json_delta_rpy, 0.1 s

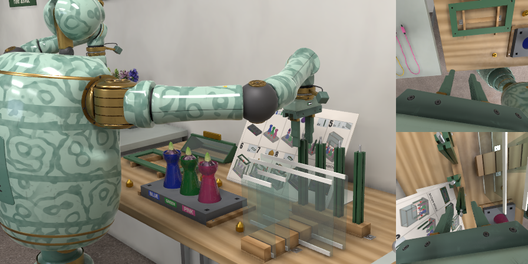R 575 -374 218, 0 0 -100, -100 2 0, 42. L 402 408 317, 0 0 -100, -34 -94 0, 34. Base. Camera -521 -1230 600, 62 74 -24, 76 -65 -5

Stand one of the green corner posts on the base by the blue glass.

{"right": {"position": {"x": -0.3, "y": 0.3, "z": -10.4}}}
